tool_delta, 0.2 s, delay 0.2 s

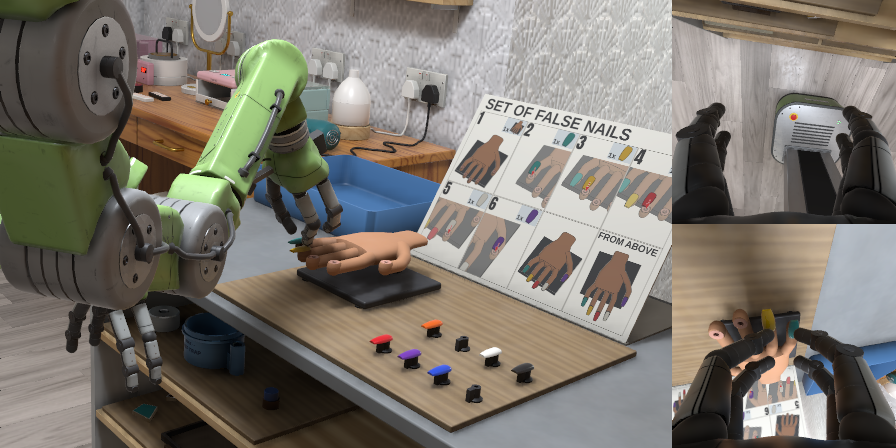R -12 384 1234, 23 89 40, -64 -17 75, 21, tips 19 -18 147, 18 19 147, -18 19 146, -18 -19 146. L -269 564 1136, -1 100 -1, 72 0 -69, 126, tips 18 74 147, 18 -74 147, -18 -74 147, -18 74 147. Base. Camera 1246, 2 29 96, 100 -7 0

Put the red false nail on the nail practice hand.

R489464463504500498505t500497500i500501500m500501500r500499500 L500500500t500500500r500500500 B500500500
